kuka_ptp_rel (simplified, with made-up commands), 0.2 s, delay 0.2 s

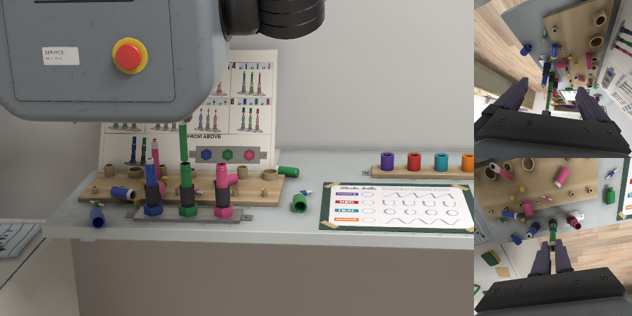R joints 114 8 -112 116 -63 14 15, 361 -1 218, 0 0 -100, 2 -100 0, 14. L joints 101 52 -116 96 -58 41 24, 455 215 200, -27 -55 -79, 90 -43 0, 94. Torso joints 607. Base. Camera -1018 -364 621, 93 17 -33, 17 -98 -4

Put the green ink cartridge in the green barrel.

R: PTP_REL {A1 -0.32, A2 -0.59, A3 -0.33, A4 -0.17, A5 -0.08, A6 -0.57, A7 0.23}
R: GRIP(9.1)
